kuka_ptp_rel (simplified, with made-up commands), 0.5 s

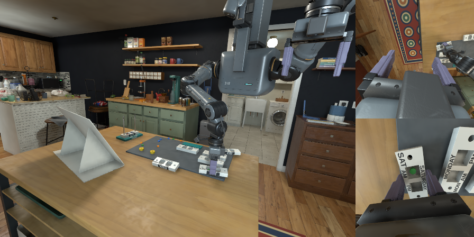R joints 71 -7 -103 62 -72 -12 39, 447 80 29, 0 0 -100, -86 -51 0, 51. L joints 141 32 -143 76 -83 45 116, 542 374 470, 0 0 -100, 0 -100 0, 94. Torso joints 777. Base. Camera 1086 425 432, -72 -66 -23, -68 73 5

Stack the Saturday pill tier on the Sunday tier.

R: PTP_REL {A1 1.79, A2 0.84, A3 -0.18, A4 2.55, A5 -0.70, A6 1.06, A7 1.78}
R: GRIP(40.0)
L: PTP_REL {A1 -0.03, A2 0.02, A3 0.02, A4 0.02, A5 0.04, A6 -0.03, A7 0.05}
